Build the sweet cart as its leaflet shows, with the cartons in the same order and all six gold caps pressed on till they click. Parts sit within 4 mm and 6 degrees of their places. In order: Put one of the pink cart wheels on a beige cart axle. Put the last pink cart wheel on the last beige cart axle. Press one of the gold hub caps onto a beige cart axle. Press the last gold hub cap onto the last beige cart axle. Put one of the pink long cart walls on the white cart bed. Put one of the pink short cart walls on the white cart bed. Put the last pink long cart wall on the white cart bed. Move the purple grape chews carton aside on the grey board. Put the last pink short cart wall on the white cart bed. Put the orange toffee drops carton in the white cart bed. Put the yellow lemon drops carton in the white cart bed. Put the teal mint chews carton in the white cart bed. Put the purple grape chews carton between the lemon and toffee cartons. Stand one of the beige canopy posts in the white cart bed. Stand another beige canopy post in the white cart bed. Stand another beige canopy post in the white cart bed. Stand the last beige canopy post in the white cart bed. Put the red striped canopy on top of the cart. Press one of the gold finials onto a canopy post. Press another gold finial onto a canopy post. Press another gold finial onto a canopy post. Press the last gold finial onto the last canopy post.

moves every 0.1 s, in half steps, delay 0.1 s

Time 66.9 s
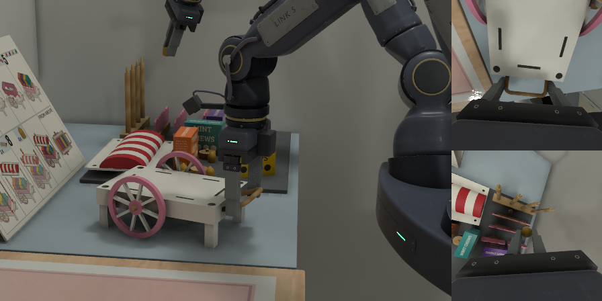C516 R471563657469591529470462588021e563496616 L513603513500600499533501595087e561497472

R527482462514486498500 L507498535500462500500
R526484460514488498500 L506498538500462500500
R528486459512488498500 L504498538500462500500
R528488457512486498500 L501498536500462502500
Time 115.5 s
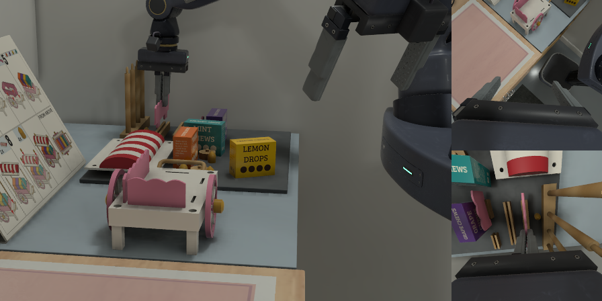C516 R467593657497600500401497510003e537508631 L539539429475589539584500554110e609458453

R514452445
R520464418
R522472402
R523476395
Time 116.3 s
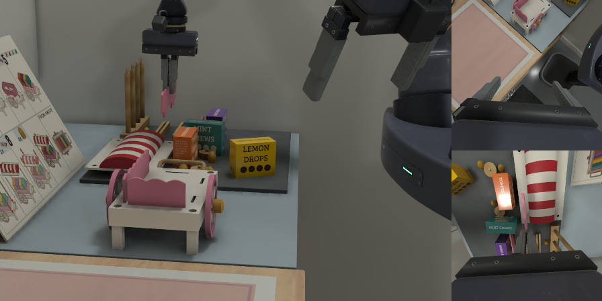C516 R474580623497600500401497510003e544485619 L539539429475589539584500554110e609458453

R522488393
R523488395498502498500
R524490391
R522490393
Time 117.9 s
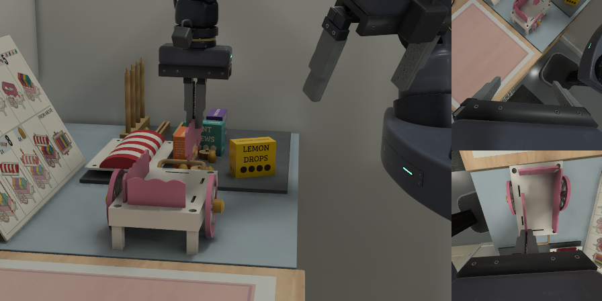C516 R493576527499600500401499511003e542477576 L539540429475589539584500554110e609458453

R511524454
R507532481
R503538495
R502536502
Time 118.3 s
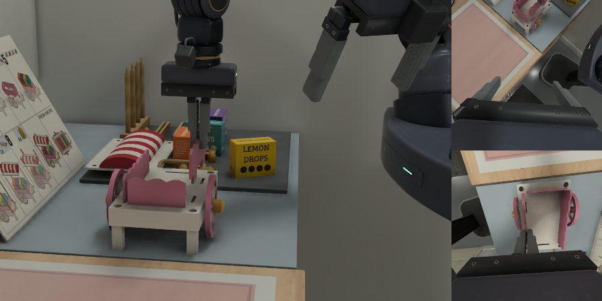C516 R494582518500600499401500511003e540482568 L539540429475588539584500554110e609458453

R500524502
R503512504
R503502504
hold
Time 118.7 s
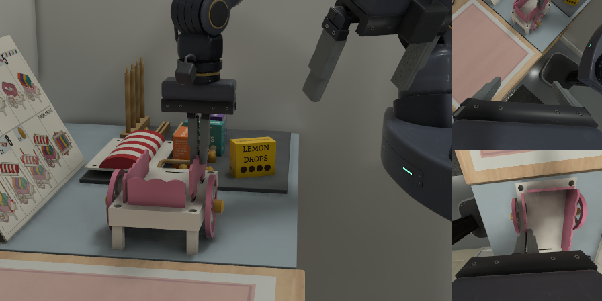C516 R494587518500600499401500511003e538484567 L539540429475588539584500554110e609458453

hold
hold
hold
hold
R501498504
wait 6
R502502502
R502506502
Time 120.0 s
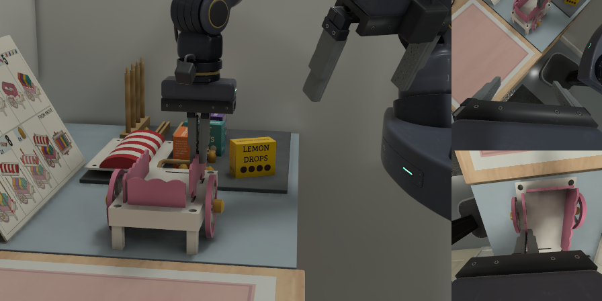C516 R494587518500600499401500511003e538484567 L539540429475588539584500554110e609458453

R503508504
R503508504
R500508502
R500508502
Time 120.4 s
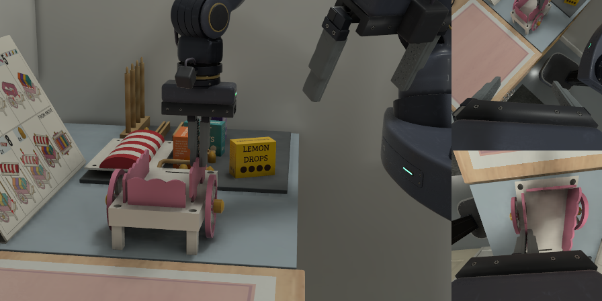C516 R494589518500600499401500511003e537485567 L539540429475588539584500554110e609458453

R502508502
R502508502
R502508502
R502508502
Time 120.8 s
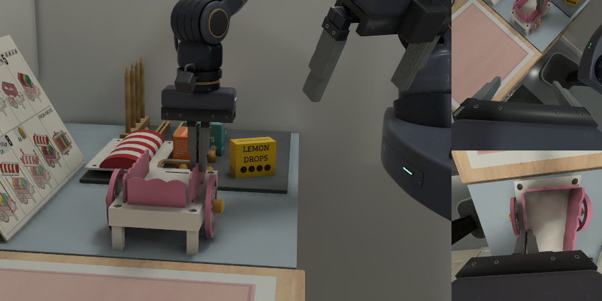C516 R494591518500600499401500511003e537486566 L539540429475588539584500554110e609458453

R503506504
hold
hold
R502502502500500500510
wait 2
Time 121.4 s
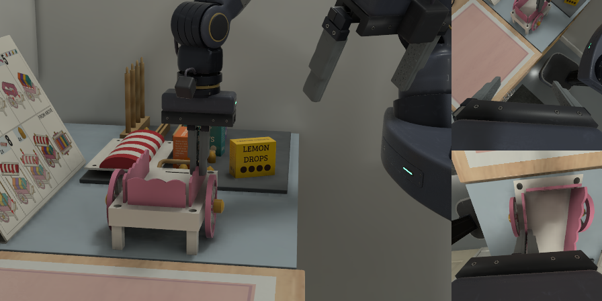C516 R494592518500600499401500511003e536486566 L539540429475588539584500554110e609458453

hold
hold
hold
hold
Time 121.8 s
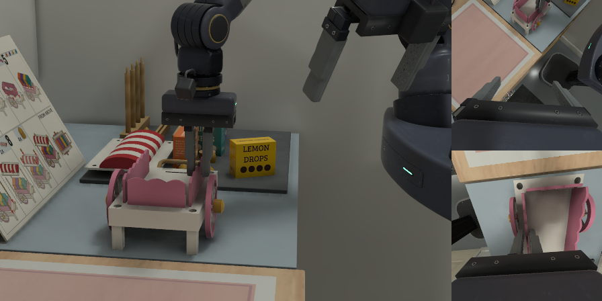C516 R494592518500600500401500511013e536487566 L539540429475588539584500554110e609458453

hold
R500468502
R501442506500502500540
R502440530500512500540
R505458558500524500540
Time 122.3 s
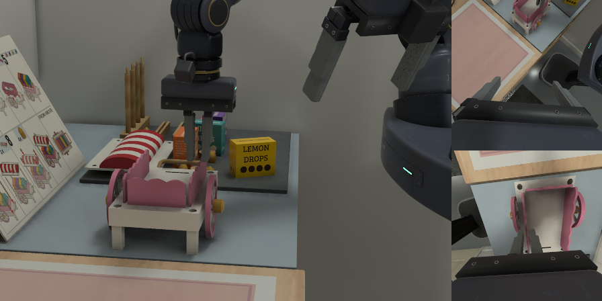C516 R494585519500600499401500512013e538484567 L539540429475588539584500554110e609458453

R505474586500532500540
R506484604500536500540
R506490610500538500540
R505494615500540500540
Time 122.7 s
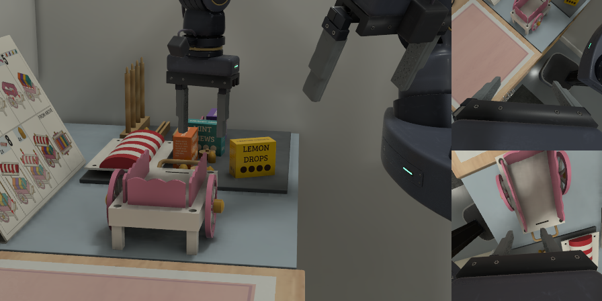C516 R495580535499600500405500532057e543476578 L539540429475588539584500554110e609458453

R505496613500540498531
R505498615500540498500
R505500615500538500500
R507502612502538500500
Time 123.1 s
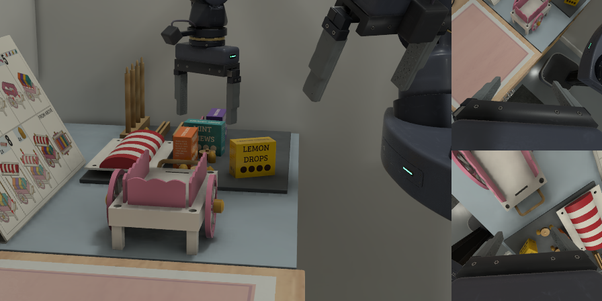C516 R496579562500600499422500562102e549471590 L539540429475588539584500554110e609458453

R506504610502538500500
R505504613500540500500
R505504613500538500500
R506504610500538500500
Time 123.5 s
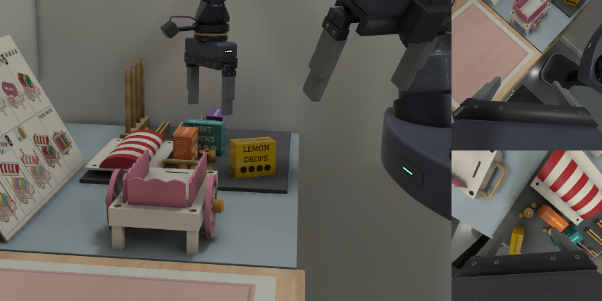C516 R497580587500600499443500582102e553469600 L539539429475588539584500554110e609458453

R506506610500538500500
R504506611500538500500
R505508615502540500500
R504510611502538500500
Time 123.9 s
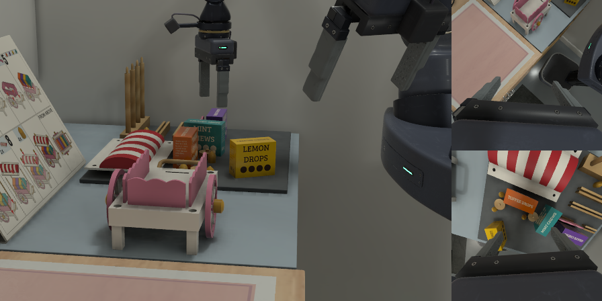C516 R497582611500600499469501595102e555470608 L539539429475588539584500554110e609458453

R505512613500538500500
R506514610500538500500
R508520604500538500500
R505524590502534500500
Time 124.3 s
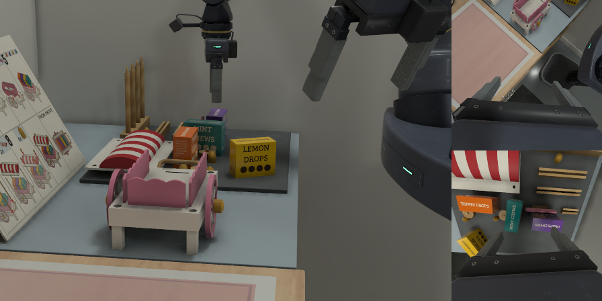C516 R498585635500600500498501600102e555473615 L539539429475589539584500554110e609458453

R503526562502524500500
R501522534500516502500
R502512512
hold
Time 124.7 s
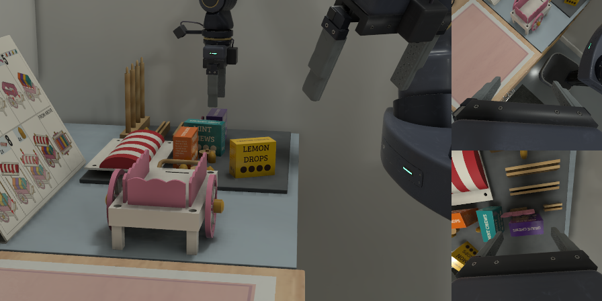C516 R499590646500600500514500599102e551479620 L539539429475589539584500554110e609458453

hold
hold
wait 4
R502498498
hold
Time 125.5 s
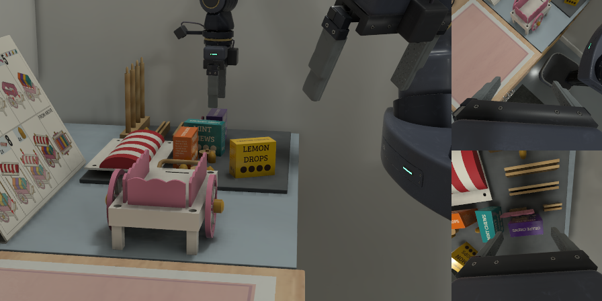C516 R499590646500600500514500599102e551479621 L539539429475589539584500554110e609458453

hold
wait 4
R502514500502498500500e487508494
R502532498
R502546498
